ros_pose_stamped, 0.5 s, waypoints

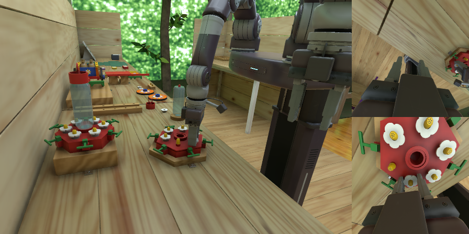R 360 102 64, 0 0 -100, -45 -89 0, 36. L 237 423 267, 0 1 -100, 57 -82 0, 44. Base. Camera 564 734 405, -20 -91 -37, -98 20 4
right_pose: {position: {x: 0.3601, y: 0.1025, z: 0.0641}, orientation: {x: -0.973, y: 0.230, z: -0.001, w: 0.001}}
right_gripper: {position: 0.0357}
left_pose: {position: {x: 0.2373, y: 0.4229, z: 0.2671}, orientation: {x: -0.954, y: -0.299, z: -0.002, w: 0.002}}
left_gripper: {position: 0.0437}
base: {forward: 0.0000, left: 0.0000, turn_left: 0.000}

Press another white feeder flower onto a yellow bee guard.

right_pose: {position: {x: 0.3593, y: 0.1029, z: 0.0610}, orientation: {x: -0.973, y: 0.230, z: 0.000, w: 0.000}}
right_gripper: {position: 0.0507}
left_pose: {position: {x: 0.2370, y: 0.4228, z: 0.2670}, orientation: {x: -0.954, y: -0.299, z: -0.003, w: 0.003}}
base: {forward: 0.0001, left: -0.0001, turn_left: 0.000}
